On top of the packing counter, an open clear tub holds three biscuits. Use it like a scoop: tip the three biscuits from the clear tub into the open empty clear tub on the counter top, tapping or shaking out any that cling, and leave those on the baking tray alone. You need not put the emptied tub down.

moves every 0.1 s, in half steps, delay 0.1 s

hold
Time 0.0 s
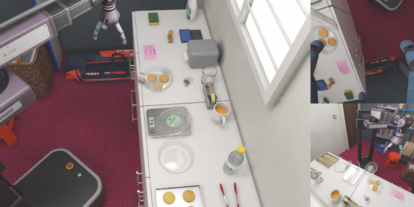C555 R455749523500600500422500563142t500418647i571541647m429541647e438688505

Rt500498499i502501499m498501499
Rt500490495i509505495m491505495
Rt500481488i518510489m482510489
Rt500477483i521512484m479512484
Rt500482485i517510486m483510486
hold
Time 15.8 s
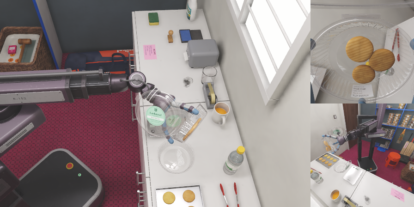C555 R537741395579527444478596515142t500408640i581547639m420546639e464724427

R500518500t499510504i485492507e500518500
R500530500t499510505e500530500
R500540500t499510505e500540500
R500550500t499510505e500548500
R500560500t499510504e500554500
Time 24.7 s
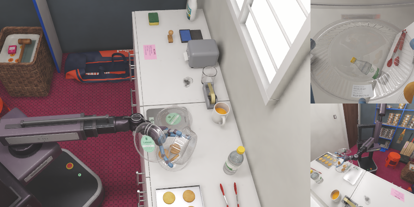C555 R537790395580482443515598490142t500408639i581546639m420546639e462801428

Rt499510504
Rt499510504
Rt499510505
Rt499510505
Rt499510505
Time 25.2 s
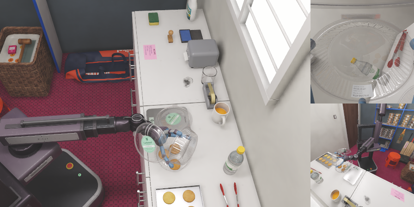C555 R537790395580482443515598490142t500408639i581546639m420546639e463801427

R500498500t499510504
R500492500t499510504e500492500
R500482500t499510504e500484500
R500472500t499510504e500472500
R500464500t499510504m518488508e500464500
R500456500t499510504e500456500
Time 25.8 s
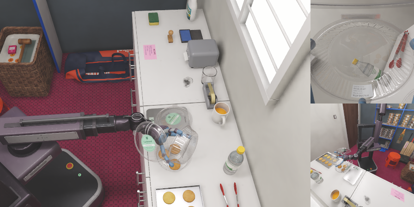C555 R537787395580482443515598490142t500408639i581546639m420546639e463799427

R500448500t499510504e500450500
R500440500t499510505e500446500
R500432500e500444500
R500428500e500444500
R500432500t499511504m519489508e500444500
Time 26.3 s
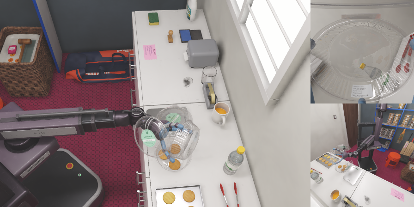C555 R537777395580481443516598489142t500408639i580546639m420546639e463788427

R500436500t499511504e500444500
R500438500t499511504e500444500
R500438500t499510504e500444500
R498438501t499510505e500444500
R498438501e500444500
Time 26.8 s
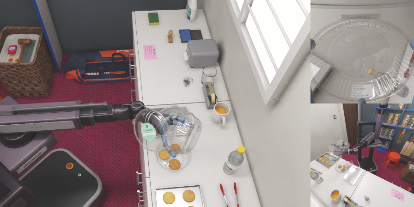C555 R537762395580480443516598489142t500408639i580546639m420546639e463776427

R500438500e500444500
R500438500e500444500
R500438500e500444500
R500438500e500444500
R501436502e500444500
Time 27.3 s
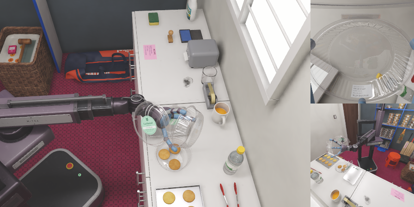C555 R537750395580480443516598489142t500408639i580546639m420546639e463763427

R501436502e500444500
R500436500e500444500
R500440500502500504500e500444500
R500440500e500444500
R500440500e500444500
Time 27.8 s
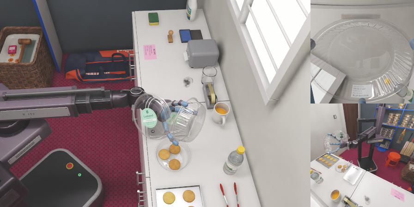C555 R537737395580480443516598489142t500408639i580546639m420546639e463751427

R500436500e500444500
R500436500e500444500
R500438500e500444500
R500438500e500444500
R500438500e500444500
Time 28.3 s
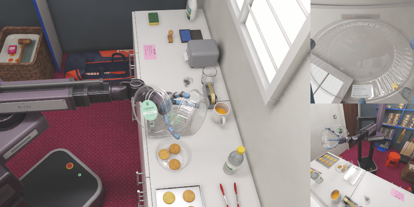C555 R537725395580480443516598489142t500408639i580546639m420546639e463738427

R500438500e500444500
R500438500e500444500
R500438500e500444500
R500438500e500444500
R500440500e500444500
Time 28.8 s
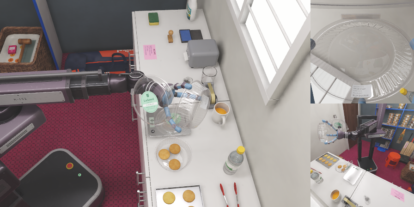C555 R537712395580480443516598489142t500408639i580546639m420546639e463726427

R500442500e500444500
R500446500e500444500
R500454500e498448501
R500462500e498458501
R500474500e500472500
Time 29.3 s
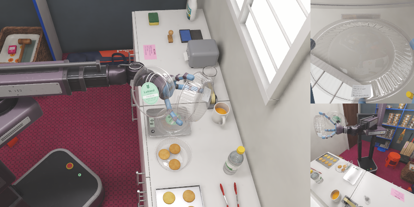C555 R537701395580481443515598489142t500408639i580546639m420546639e463713427

R500484500e500482500
R500492500
hold
hold
R504510498503500505500
R507524496507500510500
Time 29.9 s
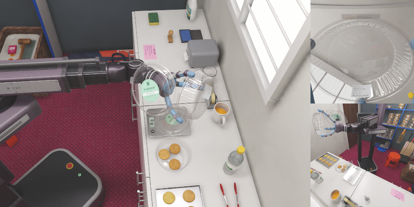C555 R537698395580482443515598489142t500408639i580546639m420546639e463709427

R513546495515500520500
R519566497518500527500
R519582511524502533500
R518590527525504536500
R514594545528506537500
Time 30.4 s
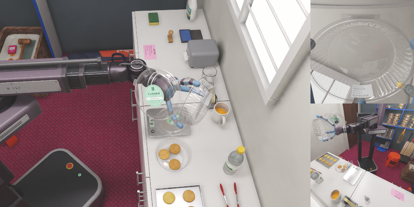C555 R540709394581499442501600499142t500408639i580546639m420546639e465709428

R509594556528508537500
R505592567528508537500
R501590576528510537500
R499588586528510537500
R496586592530510536500
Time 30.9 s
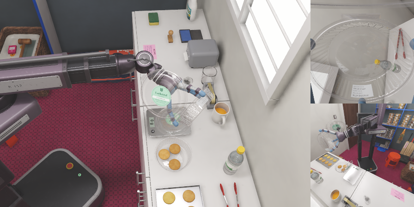C555 R541729406574531441476595520142t500408639i580546639m420546639e471709438

R494582598531510534500
R489578602531512534500
R487572606530512532500
R484568609530512532500
R481562613529512530500
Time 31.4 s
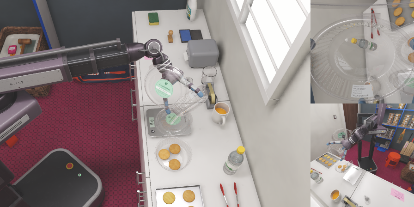C555 R539747427558560445456580542142t500408639i580546639m420546639e480709454

R478558615529514530500
R476552616530514527500
R474548617529514526500
R473542617529512526500
R471538618528512524500
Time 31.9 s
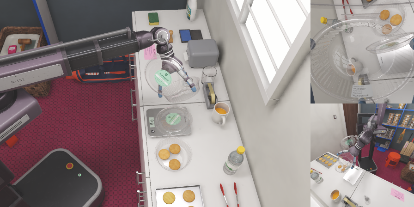C555 R535758449540579454448561560142t500408639i580546639m420546639e487709470

R469534619530512523500
R468532622529514521500
R465528621528514519500
R466524623528512519500
R464520622527512518500
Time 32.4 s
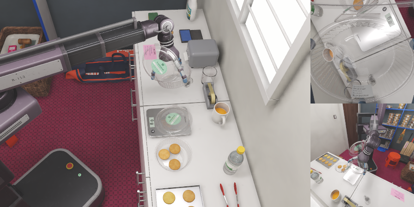C555 R527767478521594471446535577142t500408639i580546639m420546639e492709485

R464516622527512518500t499510504i486493506m519490508
R464512622526512516500t499510504
R464510622526512516500t499510504
R465506612523512515500t499510504
R470504599522510511500t499510504
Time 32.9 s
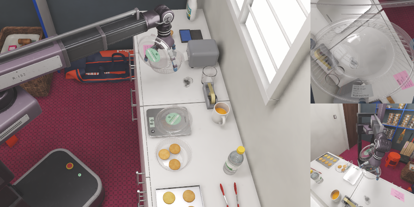C555 R519770505507599489451513586142t500408639i580546639m420546639e493709499

R477502573516508510500t499510504
R484500548512504505500t499510505
R491500527506502504500
hold
hold
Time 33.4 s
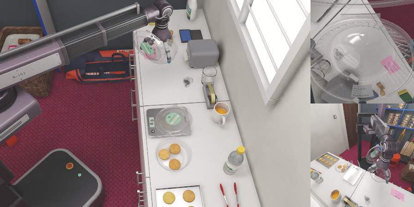C555 R514771521500600499455501589142t500408639i580546639m420546639e493709507

hold
hold
hold
hold
hold
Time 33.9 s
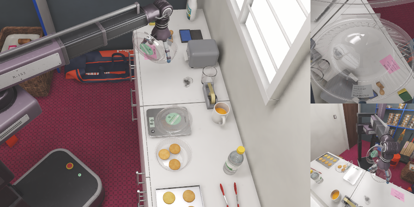C555 R514771521500600500455500589142t500408640i580546639m420546639e493709508

hold
R500502500
R500508500
R500518500e500518500
R500530500t499510504i485493507m518488508e500530500
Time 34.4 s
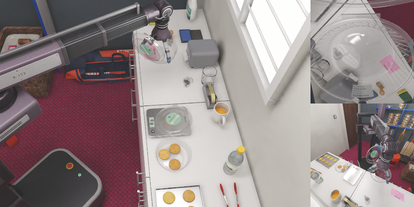C555 R514772521500600500455500589142t500408640i580546639m420546639e493710507

R500542500e500542500
R500554500e500550500
R500566500e500554500
R500570500e500556500
R500570500e500556500
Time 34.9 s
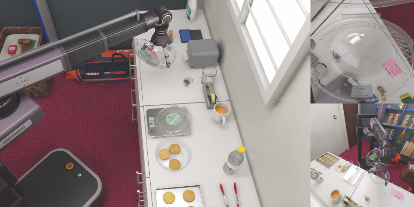C555 R514781521500600500455500589142t500408639i580546639m420546639e493718507

R500570500e500556500
R500572500e500556500
R500570500e500556500
R500570500e500556500
R500570500e500556500
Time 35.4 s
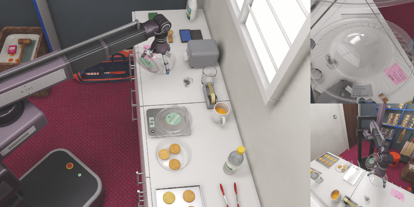C555 R514794521500600500455500589142t500408639i580546639m420546639e493731507

R500568500e500556500
R500570500e500556500
R500570500e500556500
R500570500e500556500
R500570500e500556500
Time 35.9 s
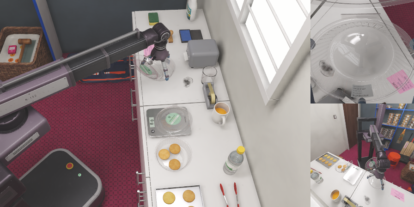C555 R514806521500600500455500589142t500408639i580546639m420546639e493743507

R500568500e500556500
R500570500e500556500
R500570500e500556500
R500566500e500556500
R500560500e500556500
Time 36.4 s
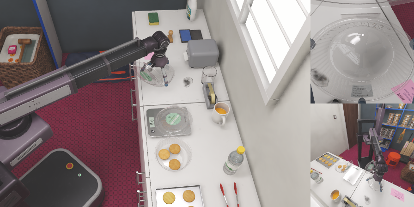C555 R514819521500600500455500589142t500408639i580546639m420546639e493756507

R500548500e500548500
R500532500e500534500
R500516500
hold
hold
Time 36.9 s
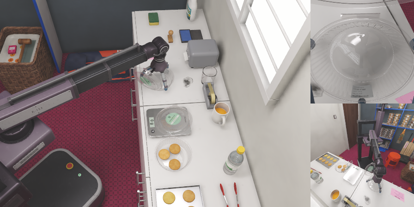C555 R514827521500600500455500589142t500408639i580546639m420546639e493765507

hold
Rt499507503i490495505m513493506
Rt500502501i497499502m504498502
Rt500499500i501500500m499500500
Rt500499499i501501499m499500499
Rt500498499i501501499m499500499
Rt500498498i502501499m499501499
Rt500493494i506504496m494504496
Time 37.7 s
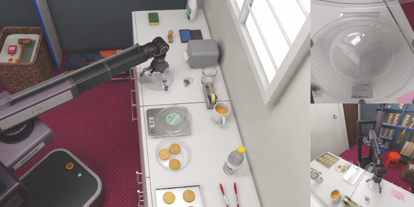C555 R514827521500600500455500589142t500405638i583548637m417547637e493765507

Rt500486489i512507491m487508491
Rt500488491i510506492m489507492
Rt500493495
hold
R500498500
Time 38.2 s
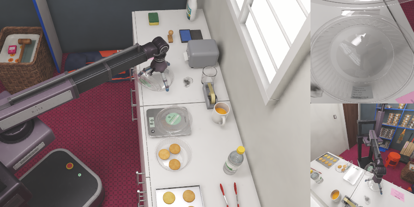C555 R514827521500600500455500589142t500392628i592553631m405554629e493765507

R500490500e500490500
R500474500e500474500
R500454500e500458500
R500438500e500448500
R500430500e500444500
R500432500e500444500
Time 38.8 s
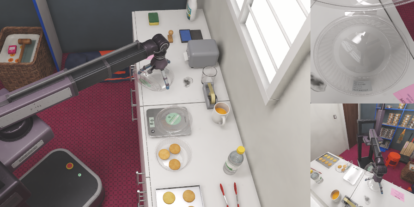C555 R514822521500600500455500589142t500391627i592553631m405555629e493759507

R500430500e500444500
R500430500e500444500
R500436500e500444500
R500448500e500448500
R500466500
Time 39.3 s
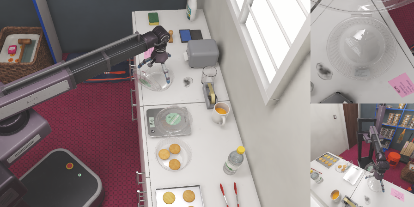C555 R514808521500600500455500589142t500391627i592553631m405555629e493747507

hold
hold
hold
hold
hold
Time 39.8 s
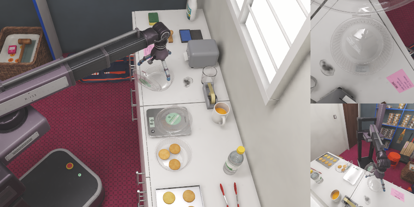C555 R514804521500600500455500589142t500391627i592553631m405555629e493742507

hold
hold
hold
hold
hold
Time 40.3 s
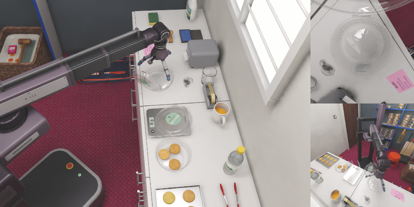C555 R514804521500600500455500589142t500391627i592553631m405555629e493743507

done
